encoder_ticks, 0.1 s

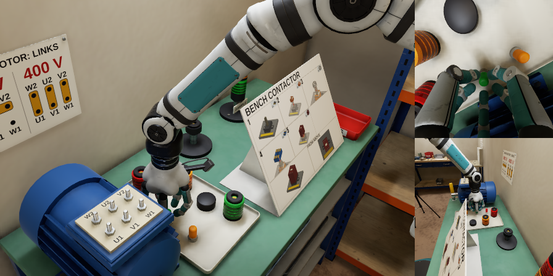R joints -24 64 77 0 39 -66, 627 257 53, 0 0 -100, 0 100 0, 31, tips 0 -24 147, 22 -7 147, 14 19 147, -14 19 147, -22 -7 147. Torso joints 807. Camera 191 695 737, 48 -64 -61, -78 -62 4
1772,2776,2920,2048,2497,1300,31,0,-24,147,22,-7,147,14,19,147,-14,19,147,-22,-7,147,807

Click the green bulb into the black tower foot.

1771,2793,2910,2048,2489,1300,22,0,-19,147,17,-5,147,11,15,147,-11,15,147,-17,-5,147,807
